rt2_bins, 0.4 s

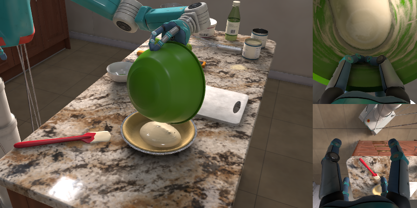R 352 44 231, 0 0 -100, 0 100 0, 126, tips 0 -73 123, 72 0 123, 0 72 123, -72 0 123. L 530 487 272, 53 -84 -16, 68 53 -51, 1, tips 0 8 121, 9 0 121, 0 -7 122, -6 0 121. Camera 1230 194 598, -77 33 -54, 38 93 3

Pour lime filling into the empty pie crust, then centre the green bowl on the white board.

0 128 128 128 128 128 128 0 128 128 128 128 128 128 128 128 128 128 128 128 147 88 122 179 153 131 255 128 128 129 128 128 129 128 127 129 128 128 129
